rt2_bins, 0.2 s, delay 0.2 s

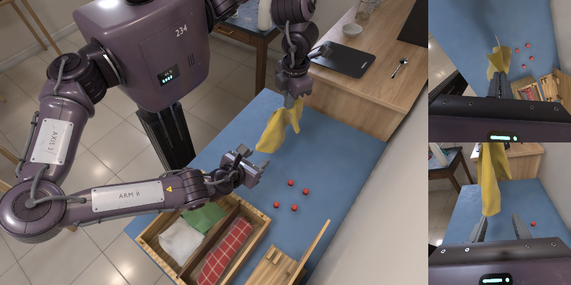R 388 45 233, -9 86 -50, 99 10 -1, 48. L 372 195 335, 0 0 -100, 91 -41 0, 2. Base. Camera 651 -292 901, -48 34 -80, 69 72 -10

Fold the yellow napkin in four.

0 128 124 126 133 128 128 134 127 128 129 128 128 102 255 128 128 128
